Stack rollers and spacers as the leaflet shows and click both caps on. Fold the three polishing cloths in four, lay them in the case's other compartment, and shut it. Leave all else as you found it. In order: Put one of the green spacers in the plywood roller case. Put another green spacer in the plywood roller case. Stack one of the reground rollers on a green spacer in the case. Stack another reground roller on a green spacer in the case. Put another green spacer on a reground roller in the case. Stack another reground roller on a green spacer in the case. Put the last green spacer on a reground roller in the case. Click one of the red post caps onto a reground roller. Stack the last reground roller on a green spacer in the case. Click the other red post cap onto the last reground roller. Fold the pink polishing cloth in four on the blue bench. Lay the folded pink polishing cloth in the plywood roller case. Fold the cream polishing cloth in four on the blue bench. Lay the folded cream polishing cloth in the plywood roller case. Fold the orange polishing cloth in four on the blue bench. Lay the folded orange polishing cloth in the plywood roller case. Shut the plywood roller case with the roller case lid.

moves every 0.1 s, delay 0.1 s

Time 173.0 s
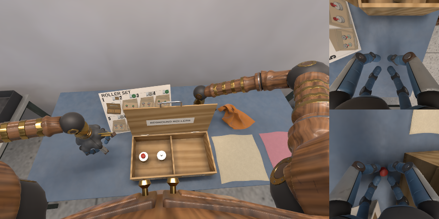C559 R550725352501597474434482428036t500472679i528500679m500528679r472500679e623592335 L414692309501600500575499434033t500527679i527500679m500474678r473500679e329578265

hold
R502500501t500501499i498500499m500497499r502500499
R504500503501500499500t500505498i492500497m500492497r508500497
R504500504502500499500t500501500i498500499m500497499r502500499
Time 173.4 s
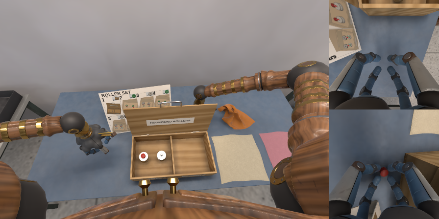C559 R551725353501597474434482428034t500473678i527500679m500526679r473500679e623592335 L414692309501600500575499434033t500527679i527500679m500474678r473500679e329578265

R504500505503500500500t500504498i493500497m500493497r507500497
R505500507503500501500t500499502i503500502m500503502r497500502
R507500509504500501500t500499501
R507500510504500500500i504500502m500505502r496500502
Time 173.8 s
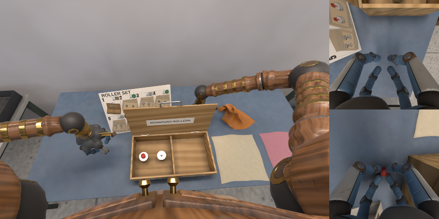C559 R552725356501598478434485427027t500475678i523500678m500522678r477500678e624591334 L414692309501600500575499434033t500527679i527500679m500474678r473500679e329578265

R507500509504500500500m500503501e504503496
R506500510504500500500e507508492 L500500499
R506501510504500500500e507510491
R507501509504500500500m499501500
